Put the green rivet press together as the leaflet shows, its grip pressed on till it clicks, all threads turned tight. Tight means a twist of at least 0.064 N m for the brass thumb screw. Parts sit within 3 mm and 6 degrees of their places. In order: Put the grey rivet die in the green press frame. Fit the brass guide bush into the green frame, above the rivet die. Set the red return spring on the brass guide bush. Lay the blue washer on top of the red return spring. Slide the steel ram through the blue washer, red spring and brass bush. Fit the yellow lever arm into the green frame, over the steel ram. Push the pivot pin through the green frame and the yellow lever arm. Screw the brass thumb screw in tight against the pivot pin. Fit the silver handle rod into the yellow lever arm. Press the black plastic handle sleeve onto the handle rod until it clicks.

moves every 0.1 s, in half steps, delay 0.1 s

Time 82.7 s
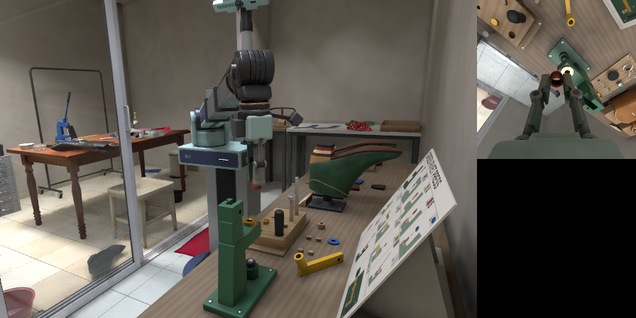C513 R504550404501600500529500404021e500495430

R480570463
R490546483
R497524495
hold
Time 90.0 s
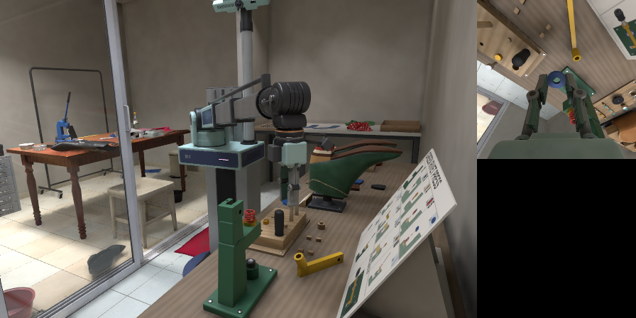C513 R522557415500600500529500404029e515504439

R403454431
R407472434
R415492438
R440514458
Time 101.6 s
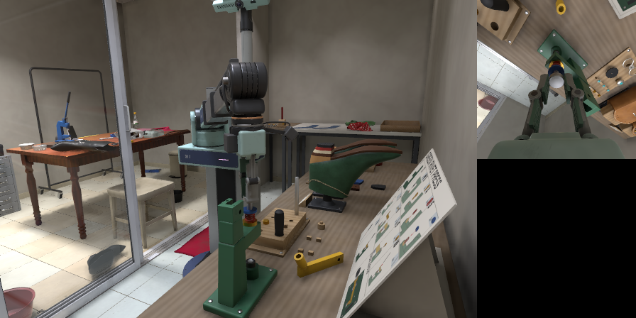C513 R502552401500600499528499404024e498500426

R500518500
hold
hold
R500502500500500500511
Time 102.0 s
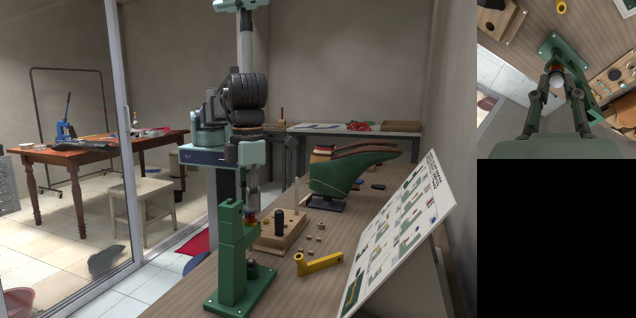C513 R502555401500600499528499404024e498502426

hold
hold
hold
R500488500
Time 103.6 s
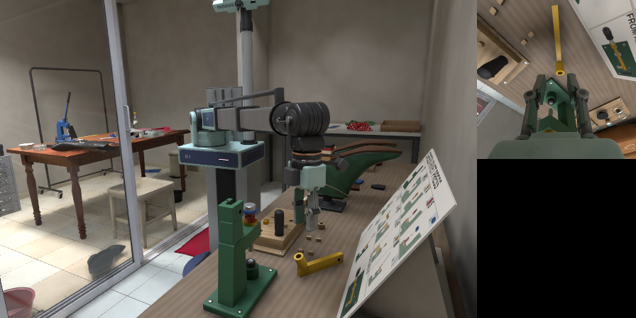C513 R537575409500600500541500409036e529519433

R538584511
R520556506500496500500
R508532503
hold
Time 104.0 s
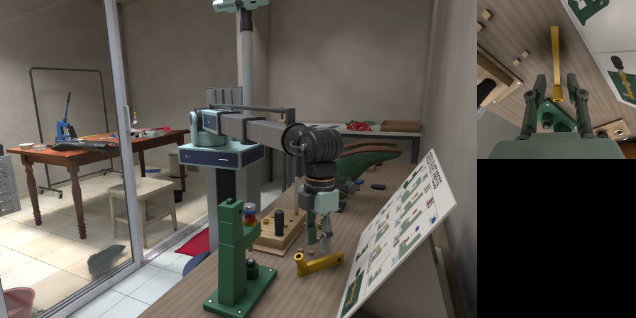C513 R542586411500600500544500410036e533529434

R500502500
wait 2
R497516499
R496532497499500498500
R496544497
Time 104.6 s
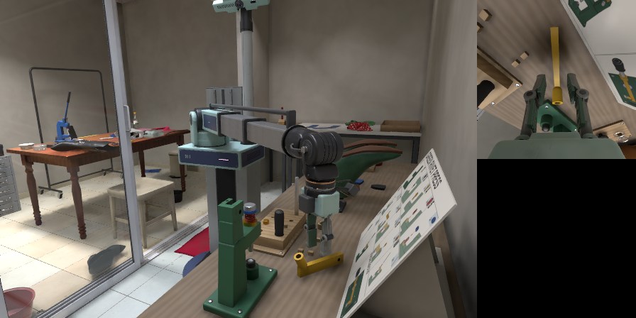C513 R541589411500600500544500410036e533532434

R497546499
R498544501
R500538500
R500528500
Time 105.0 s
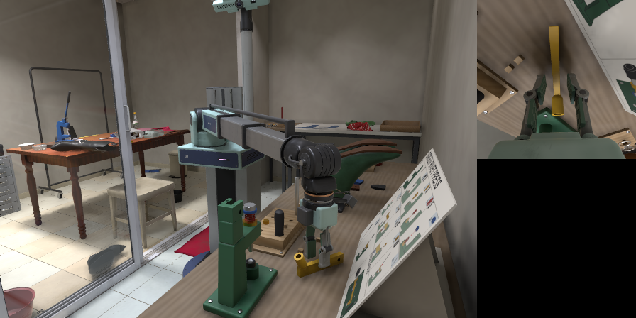C513 R541595410501600500544500410036e532538434

hold
hold
hold
R500500500500500500465
hold
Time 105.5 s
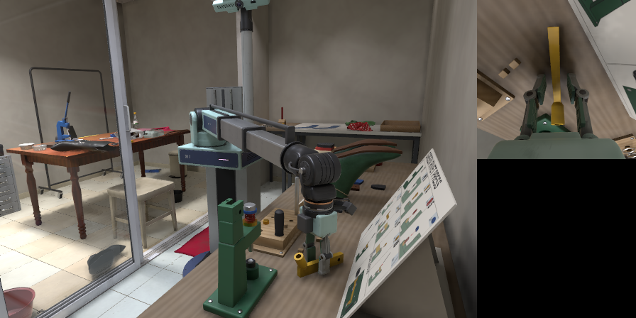C513 R541598410501600500544500410036e532540434

hold
hold
hold
hold
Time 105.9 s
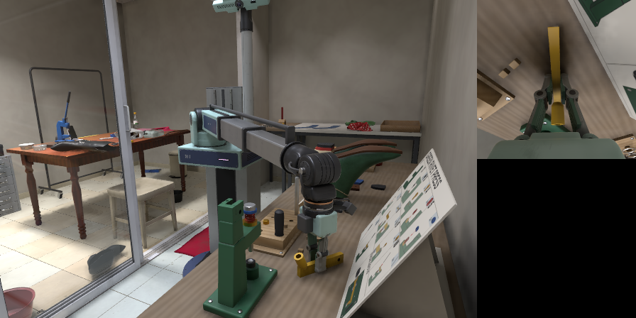C513 R541598410501600500544500410012e532540434

R500496500500498500500
R500484500500492500500
R500472500500484500500
R500460500500474500500
R498458501500464500500
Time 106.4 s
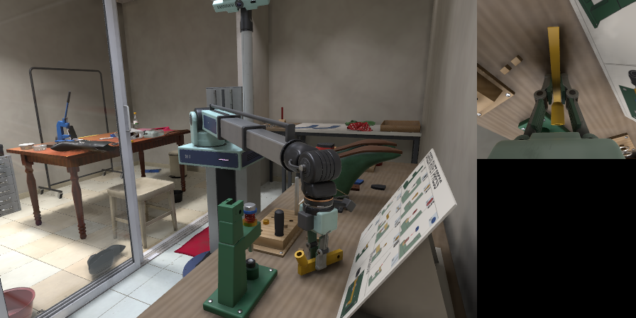C513 R541595410501600500551500414012e532537434

R497458499500456500500
R496458500500452500500
R495458498498452501500
R495460498498452501500
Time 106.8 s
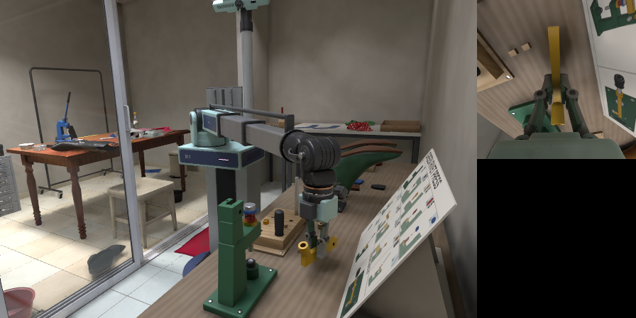C513 R541588410501600500572500431012e532531434

R493460499500454500500
R493460499500454500500
R492460497500452500500
R490462498500452500500
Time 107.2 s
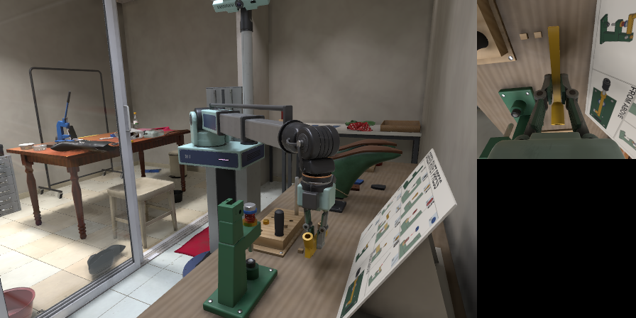C513 R540581410501600500588499453012e531525434

R490462498500452500500
R490462498500454500500
R489460496500452500500
R488462497500452500500
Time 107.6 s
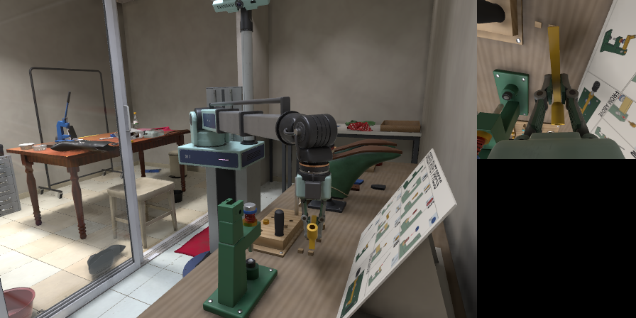C513 R538575409501600500598499480012e529520433

R488462497500452500500
R488464497498454501500
R488462497498454501500
R485462496498452501500
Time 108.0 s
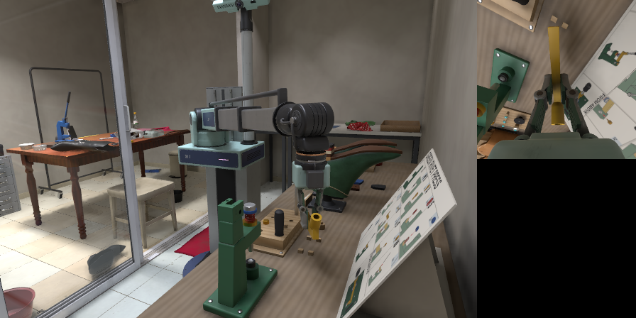C513 R535569409500600499599500511012e527514433

R485462496500452500500
R485464496500452500500
R485466496500454500500
R482464495500452500500
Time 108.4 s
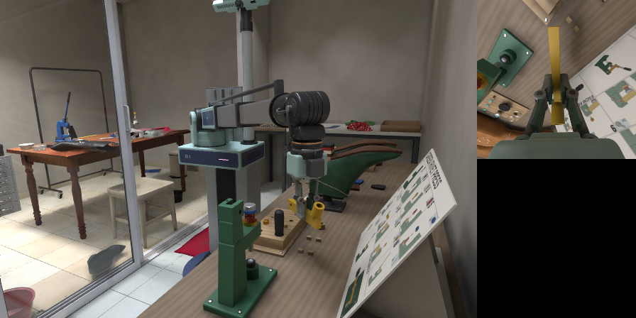C513 R533564408501600500594500535012e525509432

R482464495500452500500
R482464495500452500500
R482466495501454502500
R480466496501454502500
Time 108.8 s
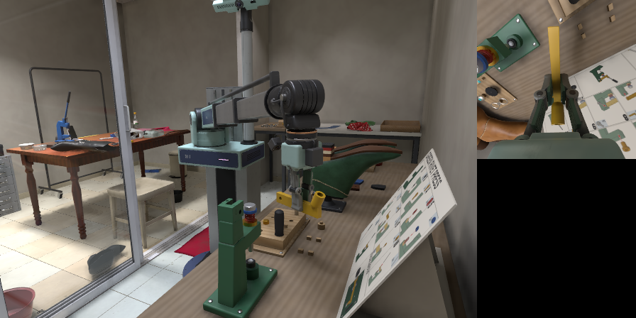C513 R530558407501600500580500560012e522504431

R480466494498452501500
R480464494498452501500
R480464494500452500500
R480466494500452500500
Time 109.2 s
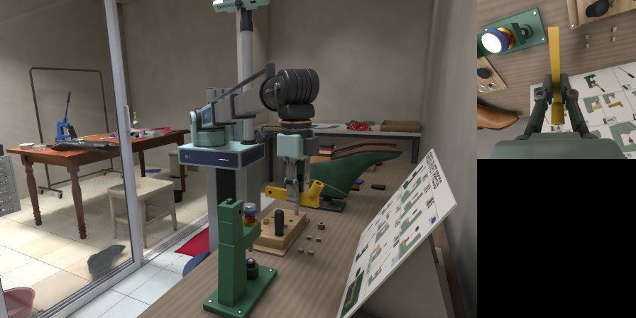C513 R527552406500600499560500580012e520499430

R478468495500452500500
R478468495500454500500
R478468495500454500500
R477468493500454500500
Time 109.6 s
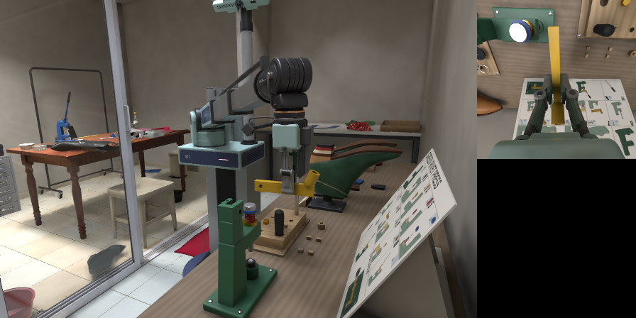C513 R523547405500600500536500593012e516494429

R477468493500452500500
R475470494500452500500
R475470494500452500500
R475472494500452500500
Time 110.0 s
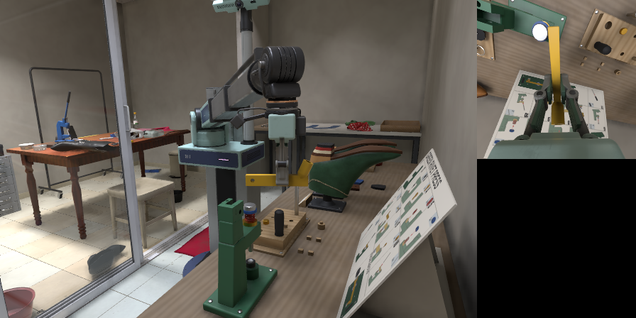C513 R518542404501600500505500600012e513490428

R472470493498452501500
R472472493498452501500
R472472493499454503500
R472474491501454502500
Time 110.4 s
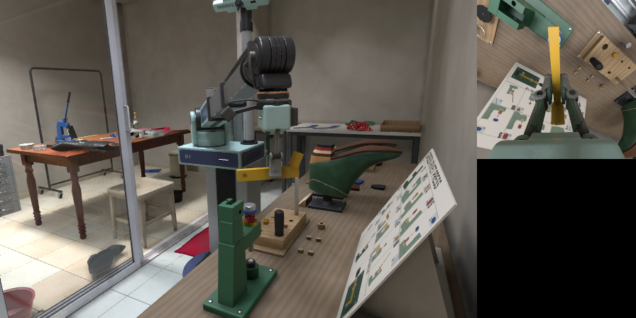C513 R514537403500600499477501597012e509486427

R470476492501452502500
R467480491500452500500
R467482491500452500500
R467486491500452500500
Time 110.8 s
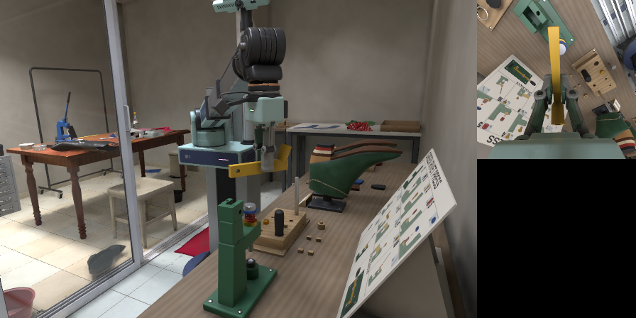C513 R509535401500600500454500589012e504483426

R467492491500452500500
R467502491500452500500
R470512492500454500500
R475522494500454500500
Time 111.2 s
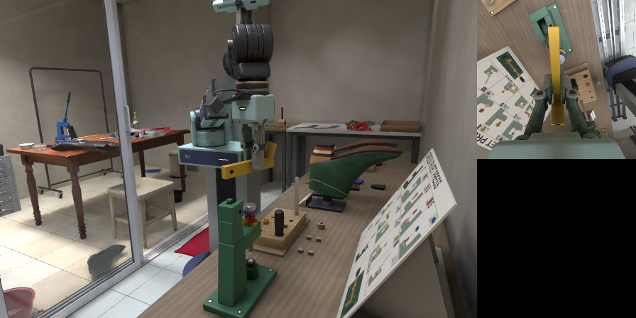C513 R503535400500600500428500570012e499483424

R483530497500454500500
R490532498500456500500
R496534500500464500500
R499530498500476500500
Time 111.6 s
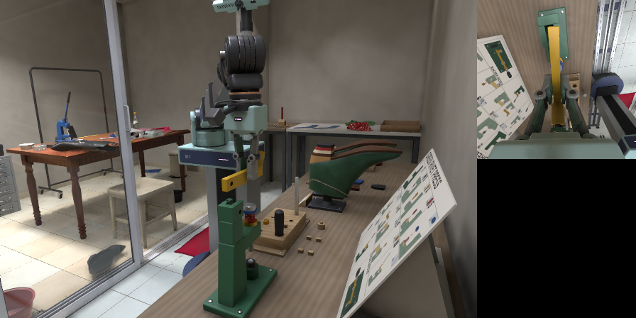C513 R501540399500600500415500552012e497488424

R500520500
hold
hold
hold
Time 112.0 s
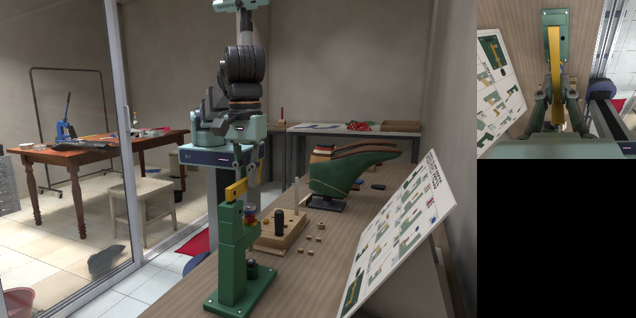C513 R501543399500600500412500548012e497491424

R501502502
R502508504
R502514504
R501514502
R500510500
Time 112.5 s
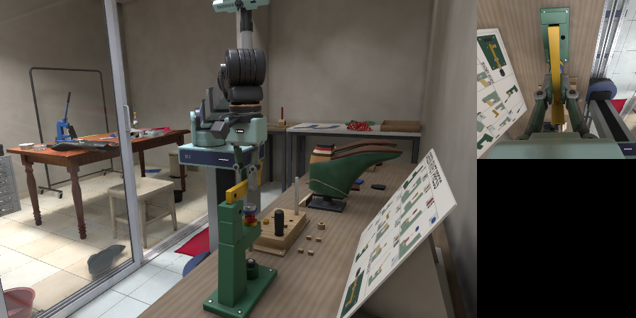C513 R501545400500600500412500548012e497493424

hold
hold
hold
R501506502
R501516502
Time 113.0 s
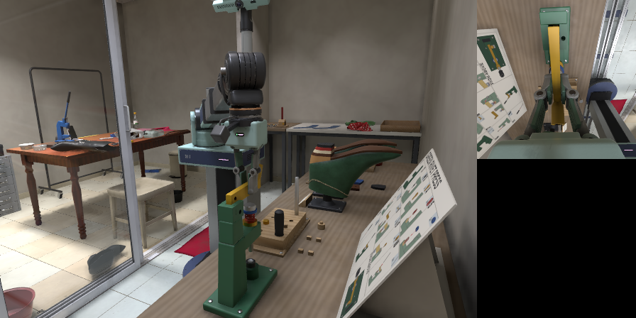C513 R501546400500600500412500548012e497494424

R500524500
R499526498
R498522496
R498516496
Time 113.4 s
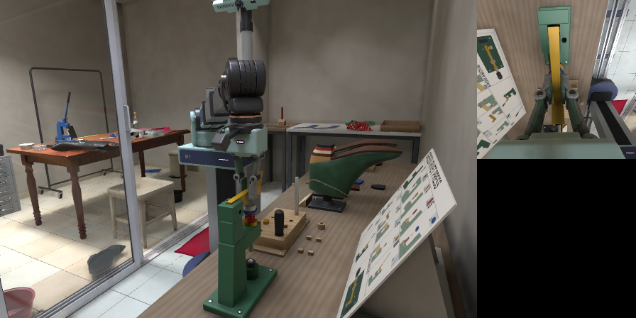C513 R501551399500600500412500548012e497498424

R499508498
hold
R498500501
hold
hold
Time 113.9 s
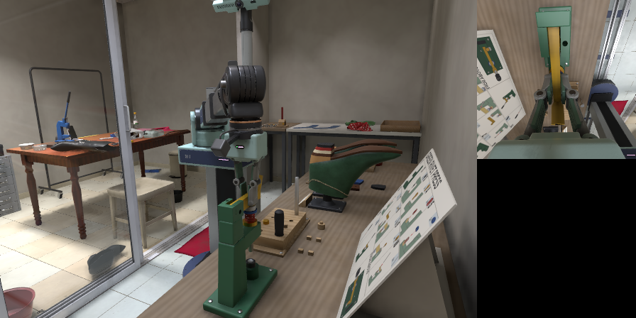C513 R501552399500600500412500548012e497499424

hold
R500500500500500500519
hold
hold
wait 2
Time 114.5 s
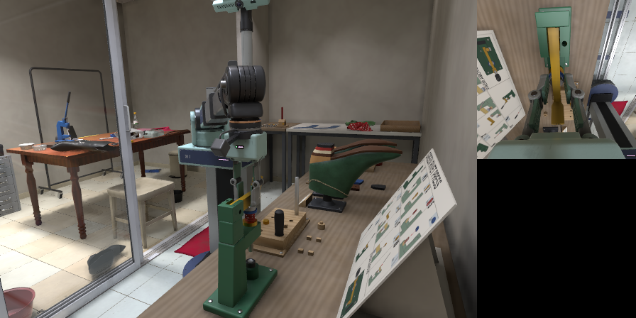C513 R501552399500600500412500548031e497499424

hold
R500496500
R500478500
R501456502
R502426513494502505500
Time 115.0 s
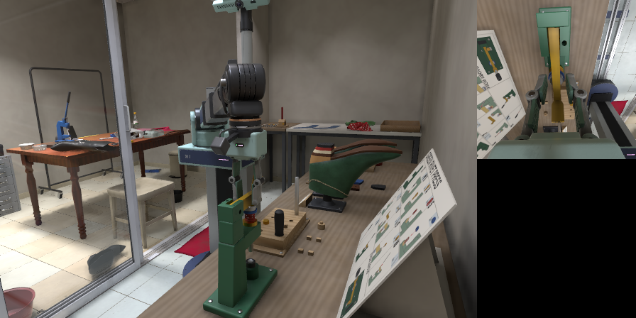C513 R501549399500600500412500548031e497496424

R504408527489506510500
R512416563484508512500
R519446595482510513500
R521488619480510514500
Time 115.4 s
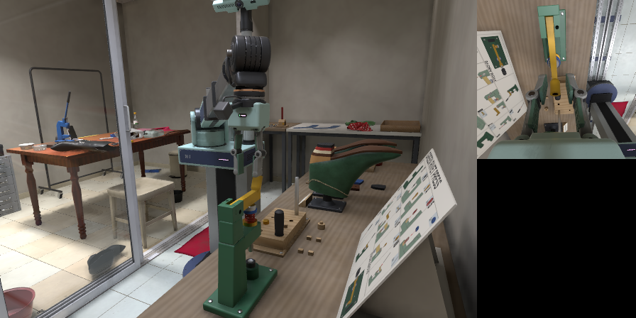C513 R503536408494599492414499551031e501485436

R522520627480510514500
R522544627481510516500
R522558622481510516500
R521568619480510514500
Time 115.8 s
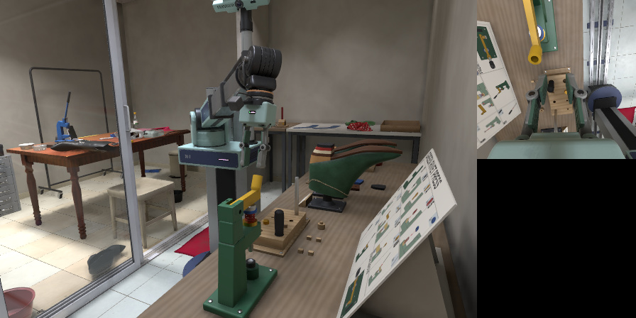C513 R506541429484597481417498556031e509491463

R519574615480510514500
R517580611480510514500
R516584608481510516500
R514590604481510516500
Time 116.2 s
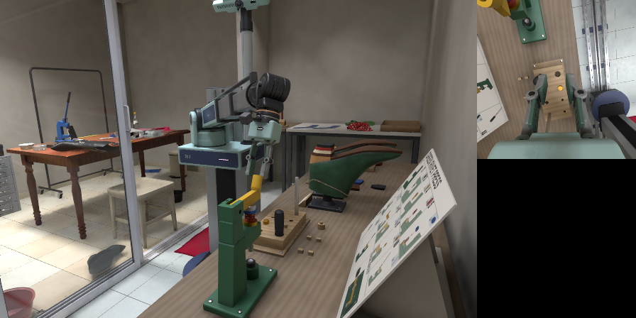C513 R510554448475592471421498561031e515506488

R512594600480510514500
R509600593480510514500
R504602582480510514500
R496592557484510512500
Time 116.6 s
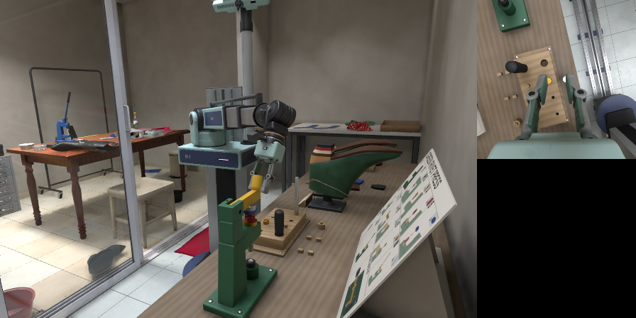C513 R511571464465586462425499566031e520523508

R491576533486508509500
R493548512
hold
hold
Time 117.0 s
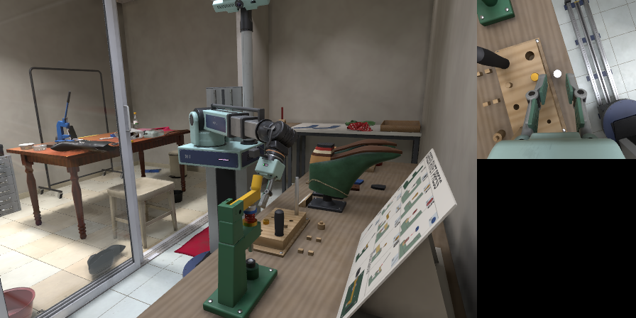C513 R510581468460582458427500569031e521534515

R500500500
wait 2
R490516494
R482534486
R477542480
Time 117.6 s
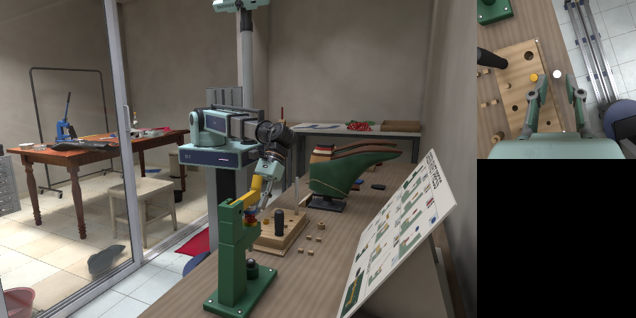C513 R508584467461582458427500569031e520536514

R480540481
R488524488
hold
hold
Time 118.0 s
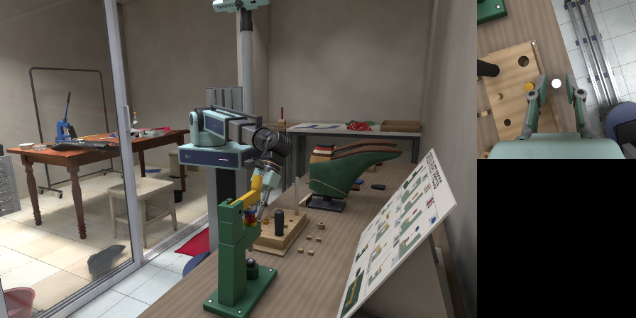C513 R506588465461582458427500569031e518540511

hold
R500500500502500499469
hold
hold
hold
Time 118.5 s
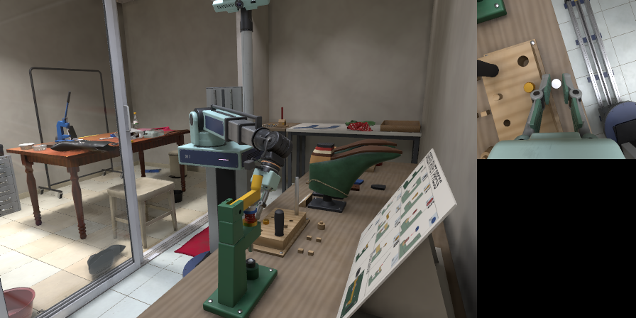C513 R506588465461582459427500569017e518540511

R500498500
R499482498498500496500
R498460496495502489500
R494436492492504477500
